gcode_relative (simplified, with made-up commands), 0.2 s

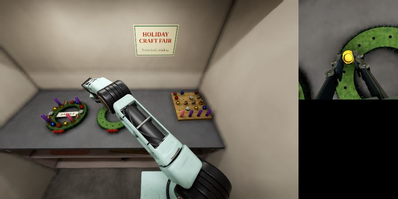R 602 478 65, 35 1 -94, 1 -100 -1, 26. Base. Camera -1 133 727, 70 0 -72, -1 -100 0

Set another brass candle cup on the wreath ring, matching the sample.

G91 G1 X0.3 Y-0.8 Z-5.0 A0.0 B0.0 C0.0 S16.8
